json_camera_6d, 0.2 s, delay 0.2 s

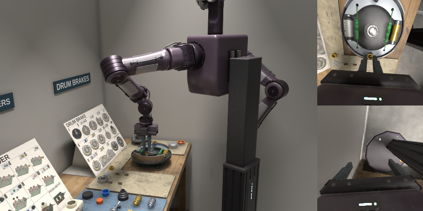R 461 390 1639, 3 97 24, 3 24 -97, 110. L -59 210 1395, 2 97 23, 97 4 -24, 15. Base. Camera 1502, -2 -97 -24
{"right": {"position": [0.461, 0.390, 1.639], "rotation": [0.999, -0.035, 0.022, 0.030, 0.241, -0.970], "gripper": 0.110}, "left": {"position": [-0.059, 0.210, 1.395], "rotation": [0.245, -0.229, 0.942, 0.969, 0.040, -0.243], "gripper": 0.015}, "base": [0.000, 0.000, 0.000]}

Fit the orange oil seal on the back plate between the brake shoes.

{"right": {"position": [0.463, 0.390, 1.638], "rotation": [0.999, -0.034, 0.022, 0.030, 0.242, -0.970], "gripper": 0.110}, "left": {"position": [-0.020, 0.161, 1.446], "rotation": [0.244, -0.250, 0.937, 0.969, 0.037, -0.242], "gripper": 0.051}, "base": [0.000, 0.000, 0.001]}
